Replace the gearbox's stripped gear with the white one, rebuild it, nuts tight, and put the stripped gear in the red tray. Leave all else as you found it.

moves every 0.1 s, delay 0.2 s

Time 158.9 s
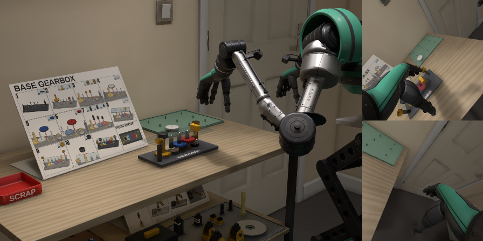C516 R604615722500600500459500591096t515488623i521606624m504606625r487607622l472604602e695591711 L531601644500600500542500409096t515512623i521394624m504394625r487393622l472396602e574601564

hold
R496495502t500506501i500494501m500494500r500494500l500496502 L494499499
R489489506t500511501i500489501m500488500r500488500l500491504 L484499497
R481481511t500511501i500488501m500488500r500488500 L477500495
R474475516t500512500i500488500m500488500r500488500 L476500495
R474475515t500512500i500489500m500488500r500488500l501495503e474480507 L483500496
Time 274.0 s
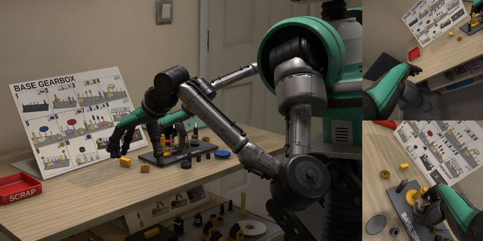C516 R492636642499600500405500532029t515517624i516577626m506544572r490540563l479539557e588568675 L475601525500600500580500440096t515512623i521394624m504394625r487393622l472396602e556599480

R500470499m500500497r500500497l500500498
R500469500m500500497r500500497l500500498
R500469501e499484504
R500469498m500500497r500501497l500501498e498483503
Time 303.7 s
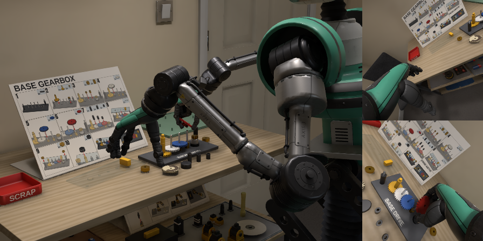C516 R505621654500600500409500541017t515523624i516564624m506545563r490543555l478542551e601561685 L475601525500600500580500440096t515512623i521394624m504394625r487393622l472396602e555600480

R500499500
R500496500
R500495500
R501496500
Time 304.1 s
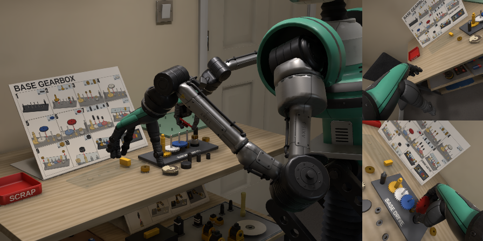C516 R505620654500600500409500541016t515523624i516564624m507545563r490543555l478542551e601560685 L475601525500600500580500440096t515512623i521394624m504394625r487393622l472396602e555600480

hold
hold
hold
R499500501
R498501501
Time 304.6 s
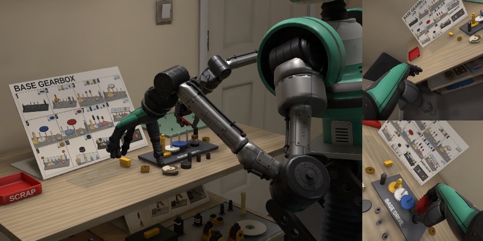C516 R505620654500600500409500541016t515523624i516564624m507545563r490543555l478542551e602560686 L475601525500600500580500440096t515512623i521394624m504394625r487393622l472396602e555600480

R498501501501499500500
hold
R500501500
R500503500
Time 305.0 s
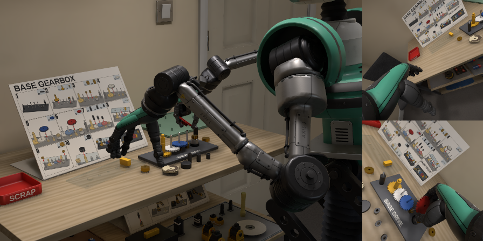C516 R504620654500600501408500540016t515523624i516564624m507545563r490543555l478542551e601560685 L475601525500600500580500440096t515512623i521394624m504394625r487393622l472396602e555600480

R501505500
R500506500
R500505500
hold
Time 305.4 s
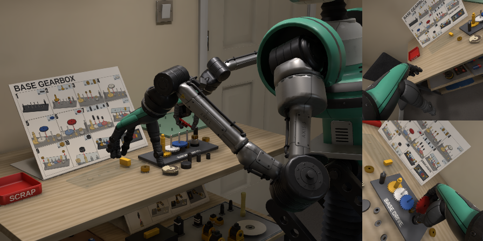C516 R504622654500600501408500540016t515523624i516564624m507545563r490543555l478542551e601561685 L475601525500600500580500440096t515512623i521394624m504394625r487393622l472396602e555600480

hold
hold
R500507500
R500515500
R501519499
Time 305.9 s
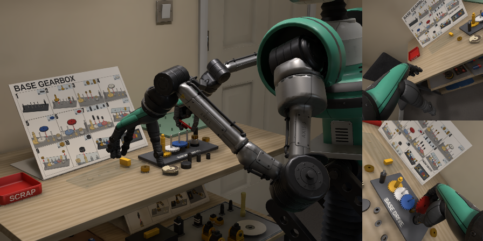C516 R504625654500600501408500540016t515523624i516564624m507545563r490543555l478542551e601562685 L475601525500600500580500440096t515512623i521394624m504394625r487393622l472396602e555600480

R502518499499500500500
R502517498
R503515498t501505499i500492498
Rt500500501i500497499
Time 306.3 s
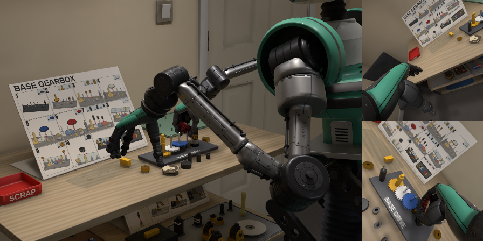C516 R503629655499600500408500540008t516531622i517564624m507545562r490543555l478542551e601565684 L475601525501600500580500440096t515512623i521394624m504394625r487393622l472396602e555600480

Rt499497500i499500500
Rt499497500i499500500m500499500
Rt499496500i499500500
Rt499496500i500499499
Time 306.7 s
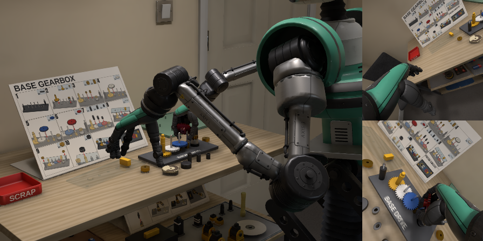C516 R503631655500600500408500540014t516529623i516569625m507545563r490543555l478542551e601566684 L475601525501600500580500440096t515512623i521394624m504394625r487393622l472396602e555600480

Rt500493501i500502500m500499501r500499501l500499501
Rt499487501i499511500m500499503r500499502l500500503
Rt500486502i499515501m499499509r500498506l500499504
R502502498t500489501i498515500m499499508r500499504l501498506
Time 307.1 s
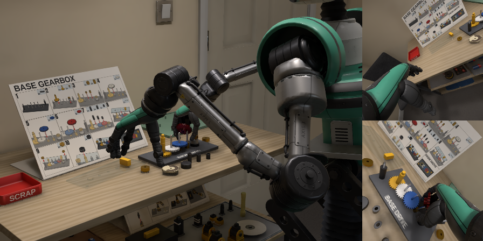C516 R504631655500600500408500540024t515521623i516574625m507544563r490542557l478541552e601566684 L475601525500600500580500440096t515512623i521394624m504394625r487393622l472396602e555600480

Ri499508500m499498510r500498507
Rt500497500i499500500m500499510r500499505l500499502
R500502498i500497501m500500510r500499504l500500502
R501493497m500502510r500500502
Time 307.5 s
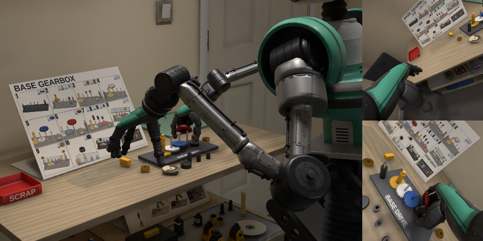C516 R504631655500600500408500540040t515510624i515588625m506542570r490540564l478539558e601566684 L475601525500600500580500440096t515512623i521394624m504394625r487393622l472396602e556600480

R501482496m500503509
R500472497i500499500
R500469497t500502500i500502500m500500497l501499501
R502475483501497500500t500507500m500499494
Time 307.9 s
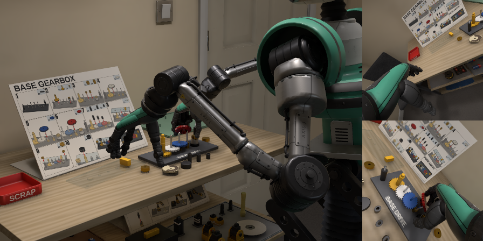C516 R504623654500600500408500540041t515509624i515585626m506545581r490540566l478540559e602563685 L475601525501600500580500440096t515512623i521394624m504394625r487393622l472396602e555600480

R504485465500494500500t500511500m500499494
R504494451500492500500t500510500i500502500e484498492
R504501447500491500500t500510500i500502500e480501489
R503514455500493500500t500505500m500500499e483508489
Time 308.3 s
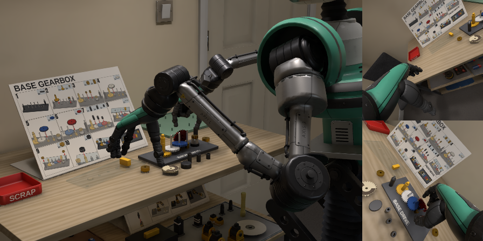C516 R505618642500600500406500534032t515518625i515588626m506544575r490540566l479539560e598561684 L475601525500600500580500440096t515512623i521394624m504394625r487393622l472396602e556600480

R503526469499495500500t501501499i501496500m500500499l500500499e488515490
R501530484t500499500i500500499
R501528494t500502500i500495500
R500518499t500502500i500492499
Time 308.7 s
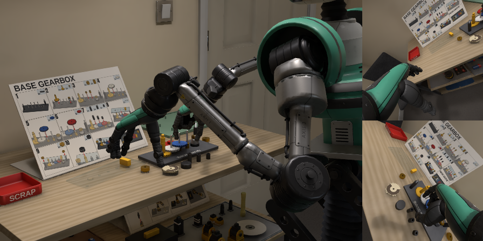C516 R506626628500600500403500526028t515522624i515586626m506544574r490540566l479539559e593566679 L475601525501600500580500440096t515512623i521394624m504394625r487393622l472396602e555600480

Rt500503500i500488500l500500501
Rt500503500i500489500
Ri500488500
Rt500503499i500496499l501500500
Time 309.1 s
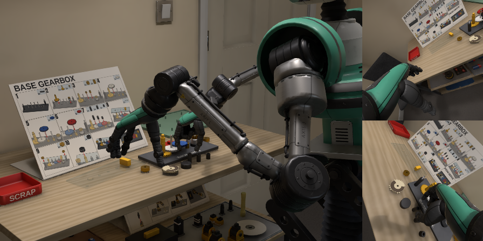C516 R506631628499600500403500526020t515525624i515576625m506544574r490540566l478539560e593568679 L475601525500600500580500440096t515512623i521394624m504394625r487393622l472396602e555600480

Rt500511497i501490498m500500498r500500498l501501498
Rt499500500i500497500m500500501r500500501l501500500
Rt500499500i500498500m500500501r499500500
Rt501504499i501493499m500500499r500500498l500500499
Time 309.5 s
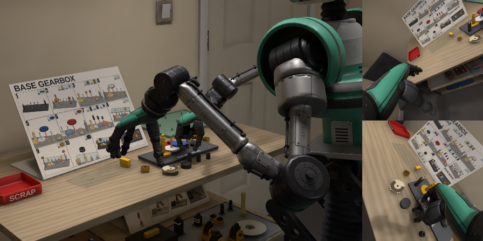C516 R506631628499600499403500526008t515532623i516566624m506543573r490540565l479539559e593568679 L475601525500600500580500440096t515512623i521394624m504394625r487393622l472396602e555600480

Rt500497501i499502501m500500501r500501500l499500500
Rt500503500i500497500m500500499r500500499l500500499
R500505501t499495501i499503501m500500501r500500502l500500501
R500511501501500499500t500497501r500500501
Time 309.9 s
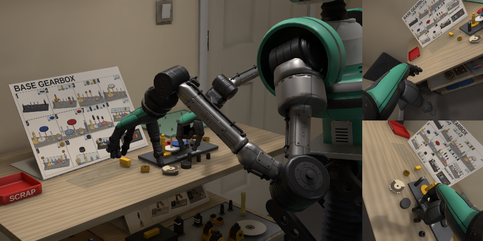C516 R506631628499600500403500526009t515530624i515566625m506543573r490540565l478539559e593568679 L475601525500600500580500440096t515512623i521394624m504394625r487393622l472396602e555600480

R500515501
R500513500
R501509500
hold
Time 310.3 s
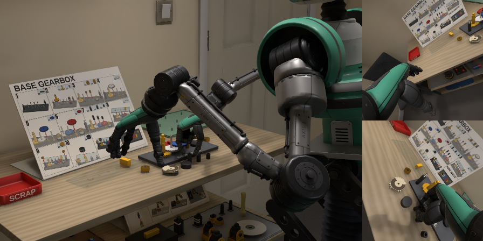C516 R506636628500600500403500526013t515527625i515567625m506543574r490540566l478539560e592571678 L475601525500600500580500440096t515512623i521394624m504394625r487393622l472396602e555600480

hold
Rt500504500i500498500
Rt500506500i500495500
Rt500506500
Rt500506500i500495500
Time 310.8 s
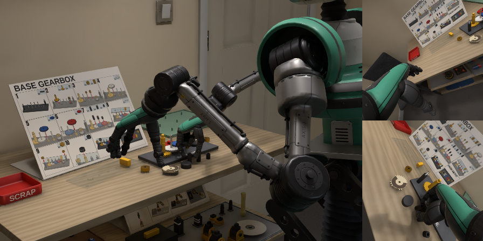C516 R506637628500600500403500526011t515529625i515566625m506543574r490540566l478539560e593571678 L475601525500600500580500440096t515512623i521394624m504394625r487393622l472396602e555600480

Rt500505500i500495500
Rt500505500i501495500
Rt500502499i500498499
Rt501507497i501493497m500500499r500500499l501500499
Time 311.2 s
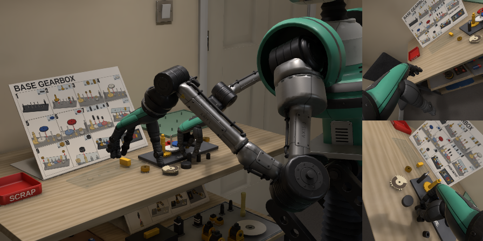C516 R506637628500600500403500526003t515534625i515561626m506543574r490540566l478539560e593571678 L475601525500600500580500440096t515512623i521394624m504394625r487393622l472396602e555600480

Rt501512496i502489496m500500497r500500497l501500497
Rt501514495i502488496
R500498500m500500497r500500497
R499490501m500500497r500500497l501500497
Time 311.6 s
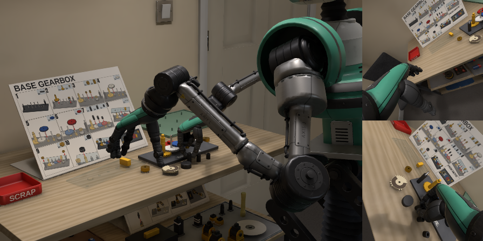C516 R506637628500600500403500526001t515536624i516560625m506544572r490540564l479539558e593571678 L475601525500600500580500440096t515512623i521394624m504394625r487393622l472396602e555600480

R496480503500499501500t502512496m500500497e499487504
R490471509500496501500i502488496m500500497r500500497
R483465516500493501500m500500497r500500497l500500498
R478463521500491501500
